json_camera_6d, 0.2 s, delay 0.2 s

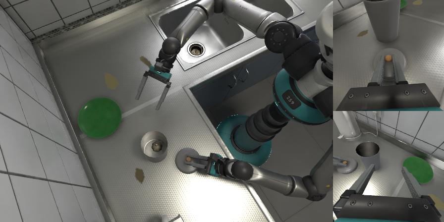R -73 -35 926, -40 88 27, -88 -45 16, 80. L 94 203 983, -76 -4 64, 33 -88 34, 20. Camera 1831, 0 -36 -93
{"right": {"position": [-0.073, -0.035, 0.926], "rotation": [-0.264, 0.171, -0.949, -0.877, -0.451, 0.163], "gripper": 0.080}, "left": {"position": [0.094, 0.203, 0.983], "rotation": [-0.555, -0.472, -0.685, 0.330, -0.881, 0.339], "gripper": 0.020}}

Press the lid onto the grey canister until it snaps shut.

{"right": {"position": [-0.073, -0.035, 0.926], "rotation": [-0.264, 0.171, -0.949, -0.877, -0.451, 0.163], "gripper": 0.080}, "left": {"position": [0.094, 0.197, 0.966], "rotation": [-0.561, -0.470, -0.682, 0.330, -0.882, 0.337], "gripper": 0.000}}
